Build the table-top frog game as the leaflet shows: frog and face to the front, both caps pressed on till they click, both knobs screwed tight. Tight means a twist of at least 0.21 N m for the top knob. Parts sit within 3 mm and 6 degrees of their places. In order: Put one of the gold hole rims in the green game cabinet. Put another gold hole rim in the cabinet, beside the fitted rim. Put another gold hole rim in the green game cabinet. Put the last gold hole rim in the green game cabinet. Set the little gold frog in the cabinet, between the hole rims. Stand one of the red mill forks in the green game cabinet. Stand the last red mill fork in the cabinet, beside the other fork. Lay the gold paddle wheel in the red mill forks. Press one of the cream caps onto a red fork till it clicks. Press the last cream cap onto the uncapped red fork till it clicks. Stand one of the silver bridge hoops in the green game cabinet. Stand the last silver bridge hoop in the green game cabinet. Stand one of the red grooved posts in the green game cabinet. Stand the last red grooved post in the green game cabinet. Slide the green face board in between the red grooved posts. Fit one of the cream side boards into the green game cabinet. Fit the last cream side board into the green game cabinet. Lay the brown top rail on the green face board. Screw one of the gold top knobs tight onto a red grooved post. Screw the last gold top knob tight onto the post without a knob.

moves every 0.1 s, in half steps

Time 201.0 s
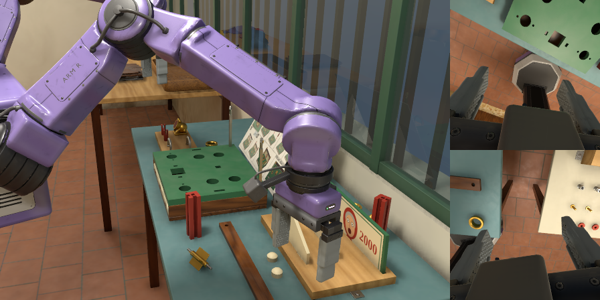C522 R530610399500600500554500416094e462525439 L448582579500600500554500416094e368514557

hold
R500492500
R500480500
R500468500
R500464500
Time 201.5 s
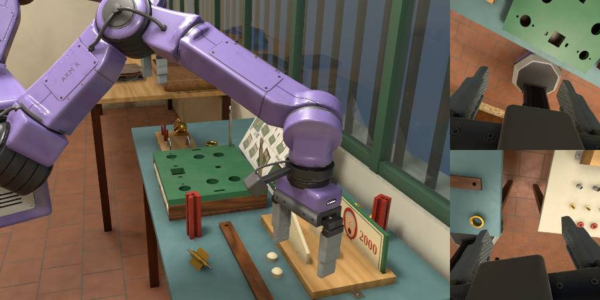C522 R530607399500600500554500416094e461524439 L449582579500600500554500416094e368514557

R500472500
R500486500
hold
hold
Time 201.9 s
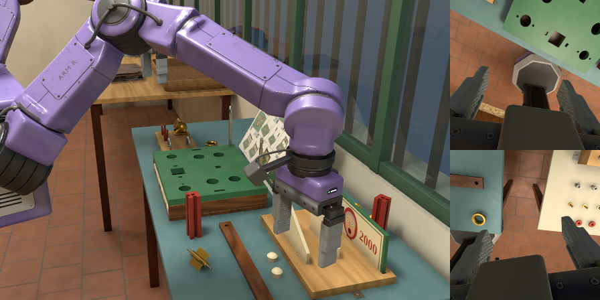C522 R530603399500600500554500416094e460523439 L448582579500600500554500416094e368514557

R500498500 L500498500
R498488499e501490503 L500488500e500488500
R498470499e501472503 L500470500e500470500
R500454500e501456503 L498454499e500454500
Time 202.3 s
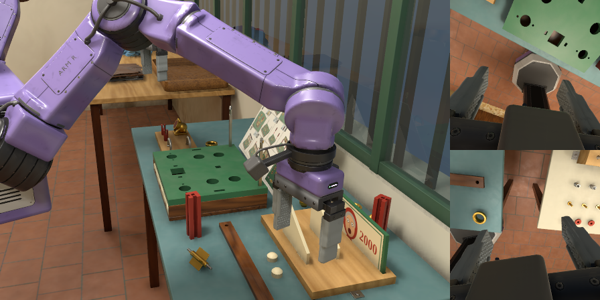C522 R530600399500600500554500416094e460521439 L449578579500600500554500416094e368512557

R500446500e500448500 L498446499e500448500
R500450500e500448500 L498450499e500448500
R500462500e500458500 L500460500e500458500
R500480500
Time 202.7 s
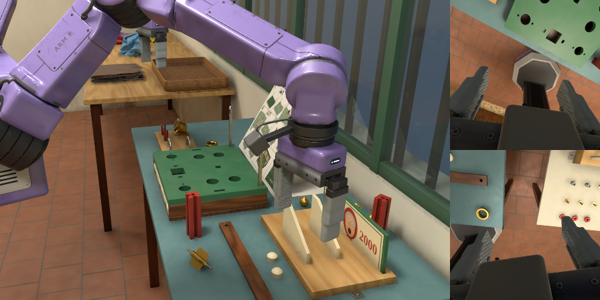C522 R530592399500600500554500416094e460512439 L448570579500600500554500416094e368503557

hold
hold
hold
hold
hold
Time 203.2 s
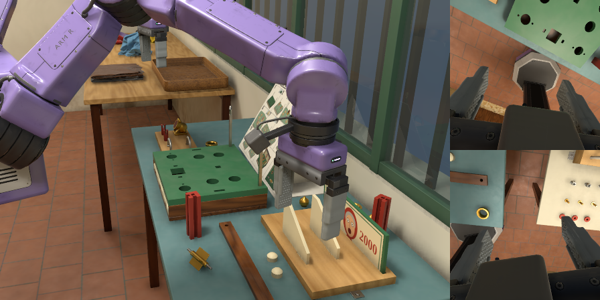C522 R530591399500600500554500416094e460511439 L448570579500600500554500416094e368502557

B500500504
B500500513
B500500527
R500498504 L498500503 B500500540
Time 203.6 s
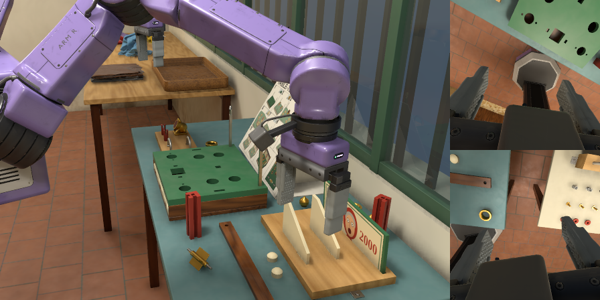C522 R532592404500600500557500418094e461511442 L445570581500600500557500418094e365502557

R499498506 B500500552
R498498506 L495500504 B500500562
L496500502 B500500571
R499500502 L496500502 B500500576
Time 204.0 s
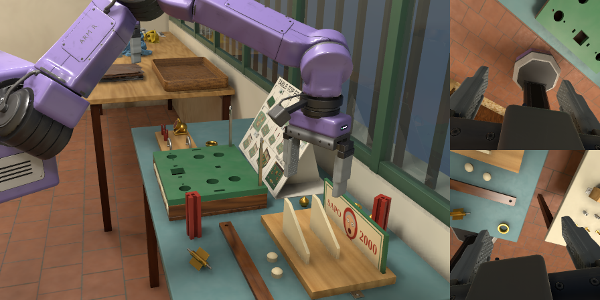C522 R540591434500600500570500428094e463511459 L423570593500600500570500428094e349502555

R499498501 B500500579
B500500580
R499498501 B500500579
B500500574
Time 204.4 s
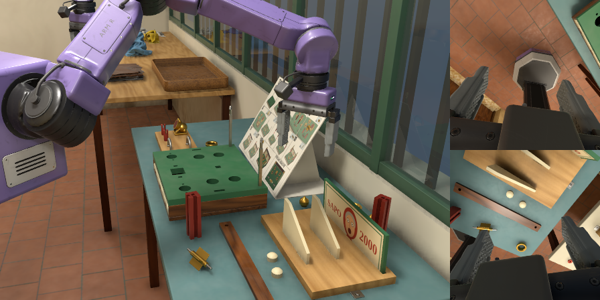C522 R542591475500600500584500446094e462511481 L392570603500600500584500446094e328502549

B500500568
R501500497 B500500559
B500500549
L504498498 B500500536
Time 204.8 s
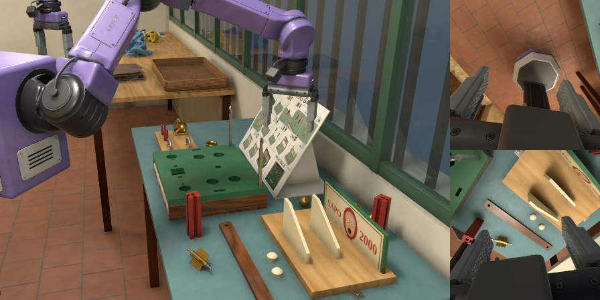C522 R537591505500600500592500462094e457511497 L366570606500600500592500462094e314502541

R503500496 B500500523
B501500510
R504502494 L506500498 B506500502
B515500499
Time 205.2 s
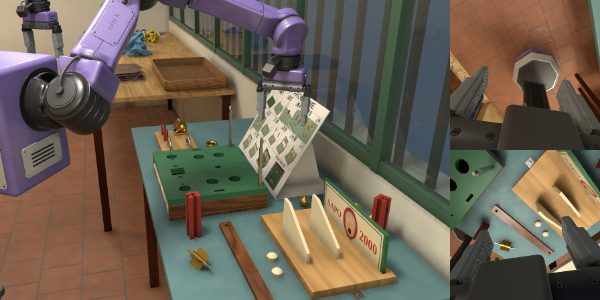C522 R535591512500600500594500466094e456511502 L361570606500600500594500466094e311502540

B527500499
R501502508 B538500499
B548500500
B556500500
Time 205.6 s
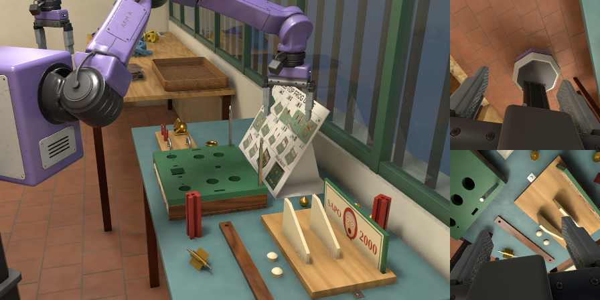C522 R540591525500600500594500465094e461511515 L366570619500600500594500466094e316502553

B563500500
B568500499
L501500502 B570500499
B570500499
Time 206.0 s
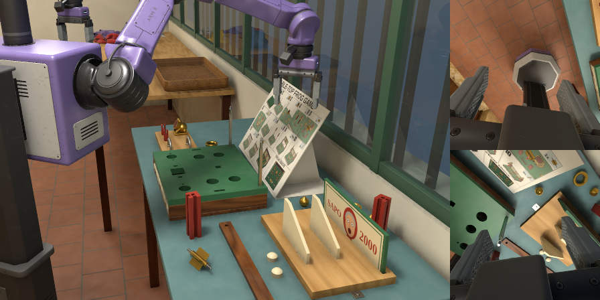C522 R550591551500600500594500465094e470511541 L376570645500600500594500465094e326502579

B568500500
B564500500
B558500500
B551500499
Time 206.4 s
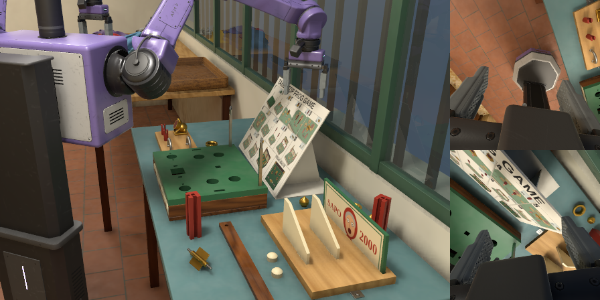C522 R559592576500600500594500465094e480511565 L386570671500600500594500465094e335502604

B542500499
B532500500
B520500500
B509500500
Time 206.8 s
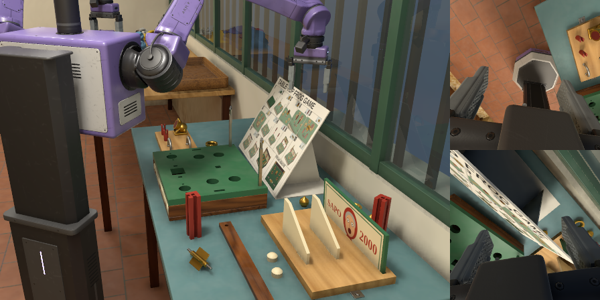C522 R564592590500600499594500465094e485511579 L391570684500600500594500465094e340502617

B502500495
B499500487
B499500475
R504502498 B500500465
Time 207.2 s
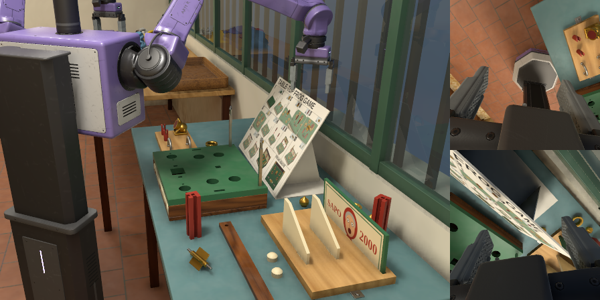C522 R565591583500600500593500462094e486511576 L395570683500600500593500462094e343502619

L505502502 B500500455
B500500446
R500500496 L503498496 B500500438
B500500432
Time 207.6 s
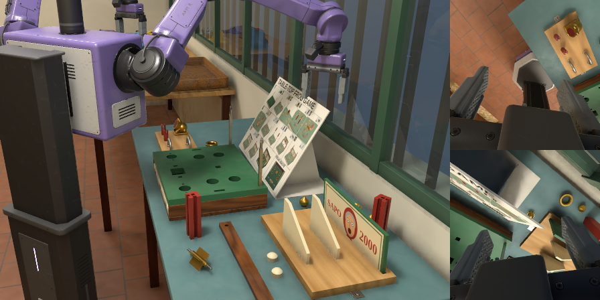C522 R570591558500600500586500449094e490511562 L417570682500600500586500449094e355502626

L501498497 B500500426
R500500497 B500500421
L503500500 B500500418
B500500416
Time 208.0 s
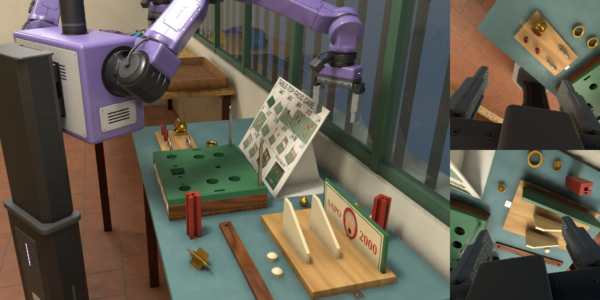C522 R569591518500600500572500431094e492511540 L447570674500600500573500431094e375502633

B500500415
B500500415
B500500417
B500500420
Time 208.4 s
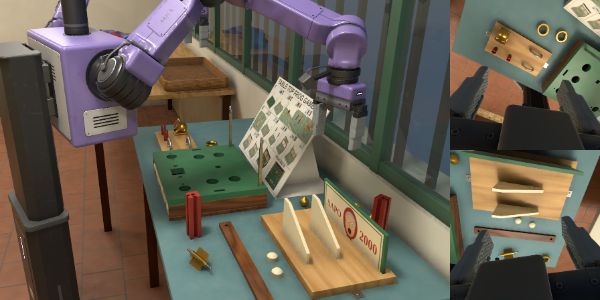C522 R559591476500600500554500416094e489511517 L478570657500600500554500416094e398502635

B500500424
B500500430
L497500501 B500500437
R499498502 B500500445
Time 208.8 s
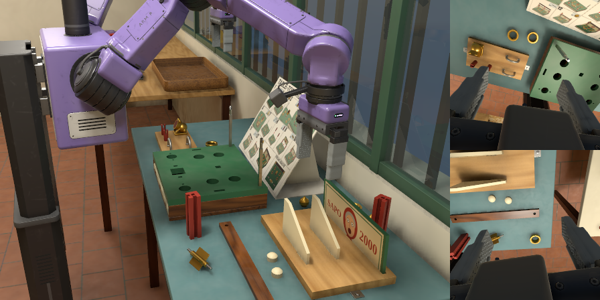C522 R542592444500600500535500407094e482511498 L500570637500600500536500407094e417502632

B500500454
R501498504 L499500504 B500500463
B500500473
L499500504 B500500483
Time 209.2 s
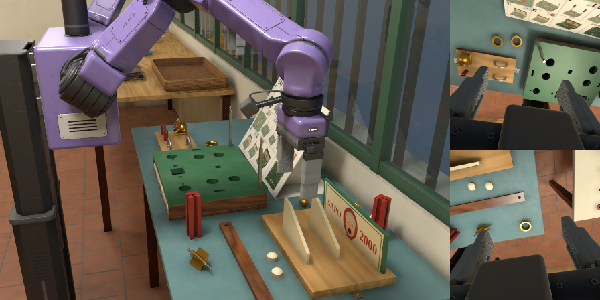C522 R530591429500600500525500403094e477511488 L510570625500600500525500403094e427502629

R501500504 L497500504
hold
hold
hold
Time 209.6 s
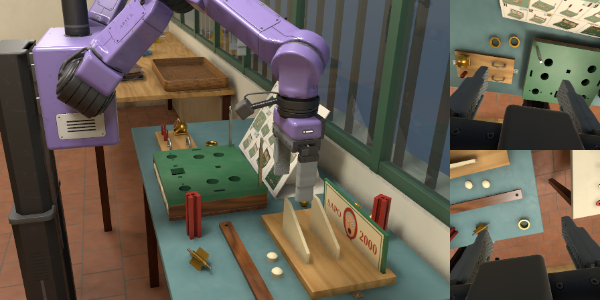C522 R529591427500600500523500403094e476511488 L510570624500600500524500403094e428502629

hold
hold
L495514503
L490532510500500500496
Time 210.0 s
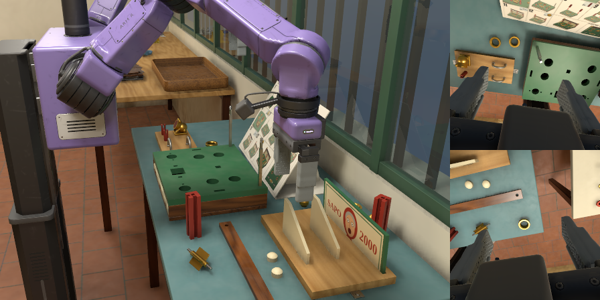C522 R529592427500600500524500403094e476511488 L510570624500600500524500403094e427502629

L482564519
L476588528500500500495
L472606531500498500500
L469612533500498500496
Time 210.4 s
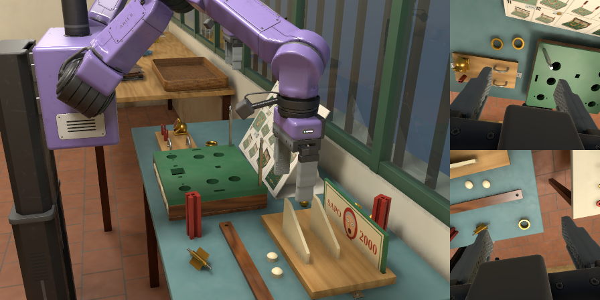C522 R529591428500600500524500403094e476511488 L506584628500600500524500403085e427503633

L467616532e506520534
L467614534500500500496e512524535
L470606531e512524531
L472596527500500500497e516522523
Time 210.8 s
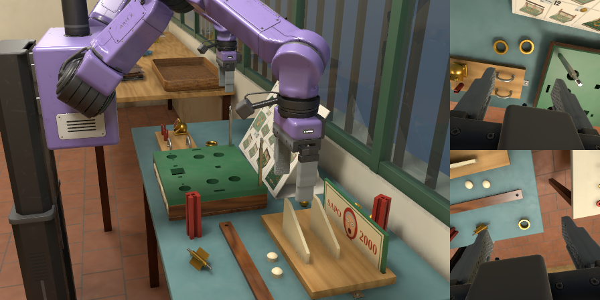C522 R529591428500600500524500403094e476511488 L501605634500600500524500403077e429507638

L475588526e519524520
L477586524500498498495e521526518
L474596528e524532521
L472606531e530538522
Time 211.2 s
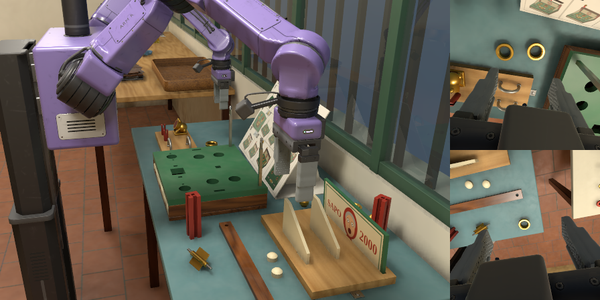C522 R529592427500600500524500403094e476511488 L496622639500600500525500403069e433512642

L467614534e534544523
L467614534e539550522
L469612533500498500500e539554520
L472604531e537556519
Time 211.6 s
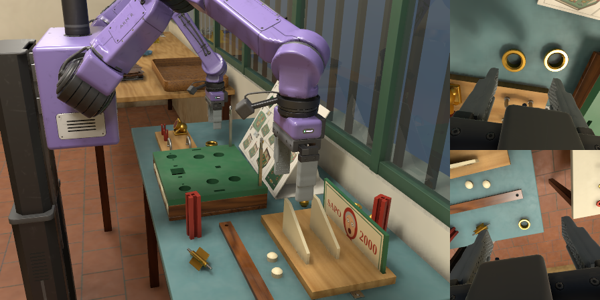C522 R529591428500600500524500403094e476511488 L491643645500600500526500403069e439521646

L477584524e528548514
L482558517e518534510
L492530509e509518504
L497510504e504506501
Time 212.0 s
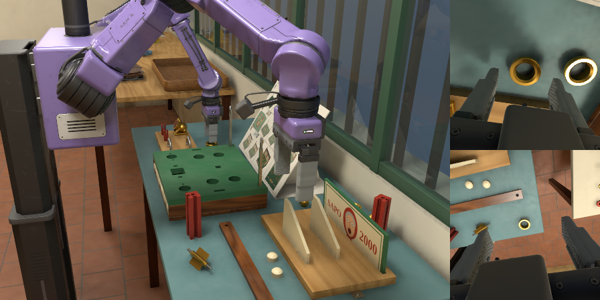C522 R529591428500600500524500403094e476511488 L487655649500600500526500403069e443528649

Le500500500
hold
hold
L502510500
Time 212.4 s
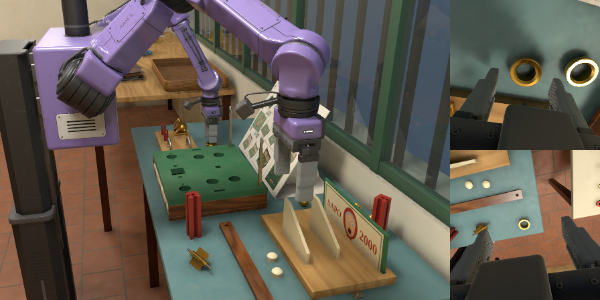C522 R529591428500600500524500403094e476511488 L487655649500600500526500403069e443528649

L504522501
L506532499
L504530499
L504520501
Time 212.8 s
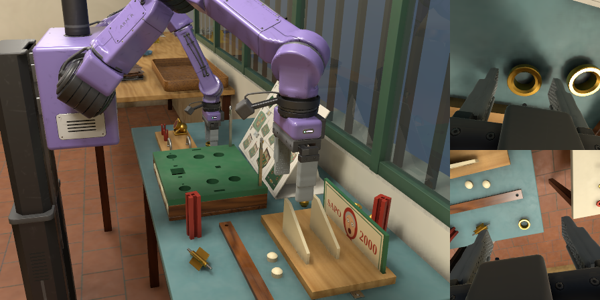C522 R529591428500600500524500403094e476511488 L488660649500600500526500403069e446532648

hold
hold
L498500500500500500460
L498500500500500500460
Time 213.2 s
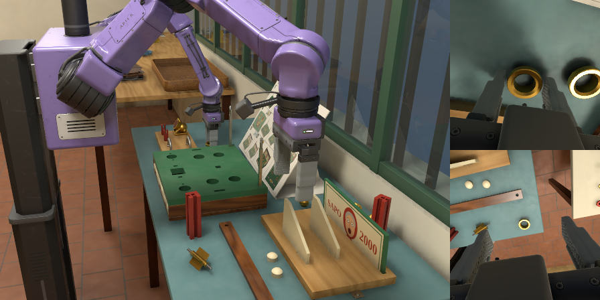C522 R529591428500600500524500403094e476511488 L488661649500600500526500403045e447533649

L500500500500500500460
L500500500502500500490
L500500500500500500490
L500500500500500500490
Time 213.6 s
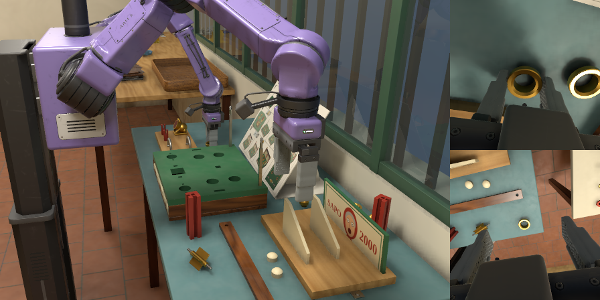C522 R529591428500600500524500403094e476511488 L488661649500600500526500403045e447533648

hold
hold
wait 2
L500482500
L499462496
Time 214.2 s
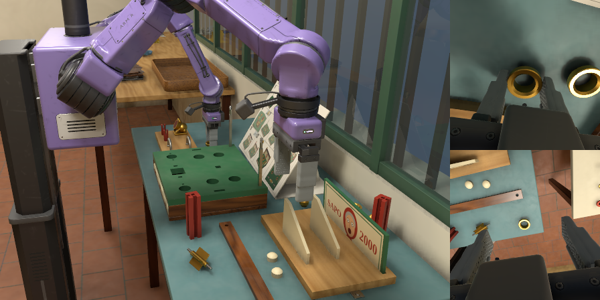C522 R529591428500600500524500403094e476511488 L488659649500600500526500403045e447532648

L496430477
L491412451
L487412418e472424454
L484426395e483434442
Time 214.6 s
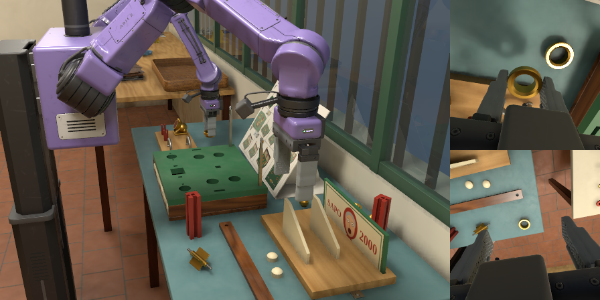C522 R529591428500600500524500403094e476511488 L487645639501600500526500403045e442521643

L482448382e497446432
L482466384e504458429
L482480393e509470434
L484486403e508478438
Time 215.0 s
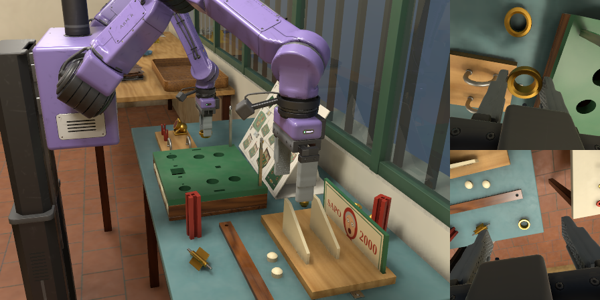C522 R529592428500600500524500403094e476511488 L484639619500600501526501403045e442512631

L483490397e511482433
L482494384e513486423
L480500374e515490413
L481508376e517498414
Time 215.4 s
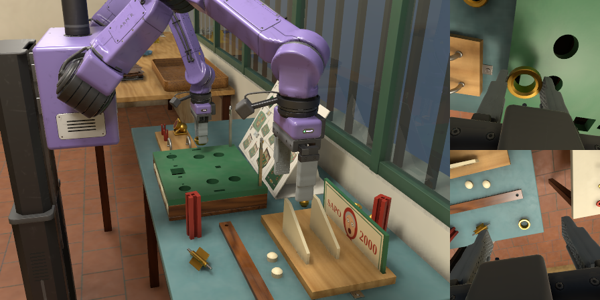C522 R529591428500600500524500403094e476511488 L480638598500600501526500404045e444509617

L484518405
L489526439
L495520473
hold
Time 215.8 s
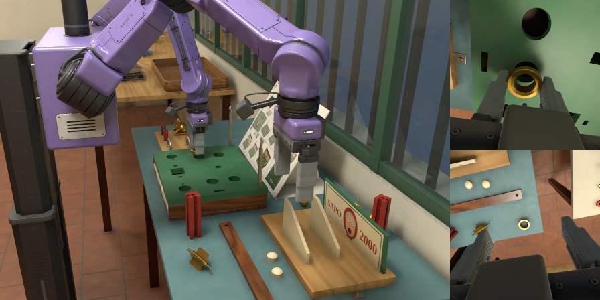C522 R529592427500600500524500403094e476511488 L479642587500600500526500403045e447511606

hold
hold
hold
L502502500
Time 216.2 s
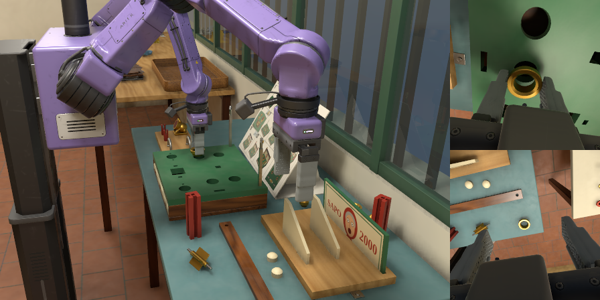C522 R529591427500600500524500403094e476511488 L479642587500600500526500403045e447511606

L504504503
L504508503
L504508501
L504510501
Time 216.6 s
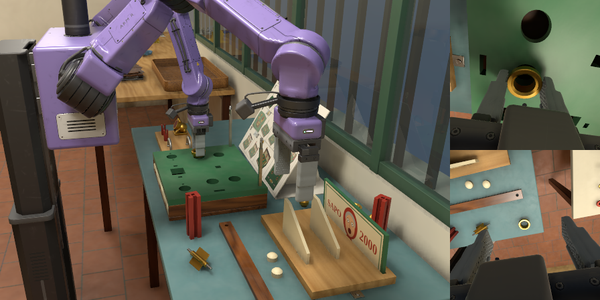C522 R529591428500600500524500403094e476511488 L479643588500600500526500403045e448512606

L502510500
L500512500
L500510500
L500510500
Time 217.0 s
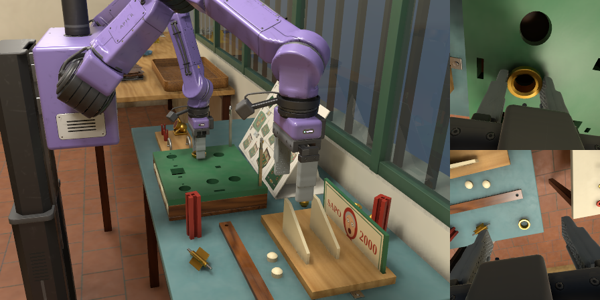C522 R529591428500600500524500403094e476511488 L480645588500600500526500403045e450514605

L500510502
hold
L500504500
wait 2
L500500500
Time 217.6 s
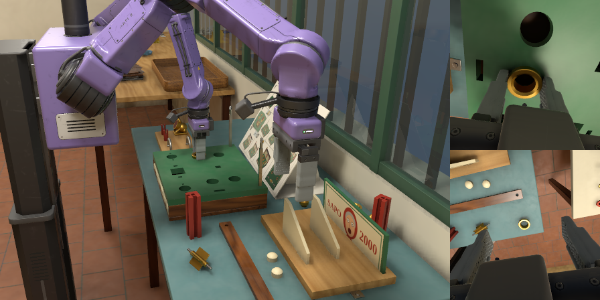C522 R529591428500600500524500403094e476511488 L480646588500600500526500403045e451514605

hold
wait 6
L500500500500500500515
L500502500500500500513
hold
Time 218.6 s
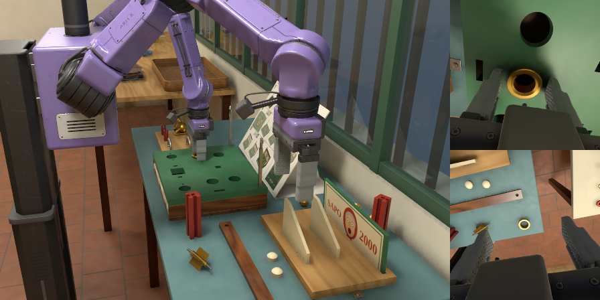C522 R529591428500600500524500403094e476511488 L480646588500600500526500403058e451514605

hold
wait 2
L500496500
L498484500
L495472507500502500500
